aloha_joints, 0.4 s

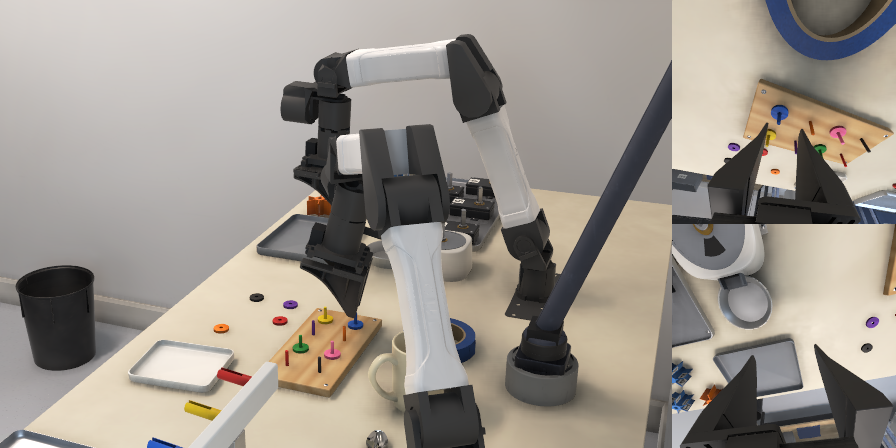R joints 0 22 77 78 89 1, 398 -296 122, 4 2 -100, 2 100 2, 75. L joints 55 35 73 68 102 65, 303 -48 56, 22 6 -97, -19 98 2, 40. Camera -148 1164 712, 34 -86 -37, -93 -37 -1
[0.955, 0.607, 1.268, 1.185, 1.785, 1.131, 0.53, 0.000, 0.390, 1.349, 1.363, 1.551, 0.019, 1.00]

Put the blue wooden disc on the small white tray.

[0.961, 0.649, 1.308, 1.108, 1.785, 1.138, 0.53, 0.000, 0.390, 1.349, 1.363, 1.551, 0.019, 1.00]
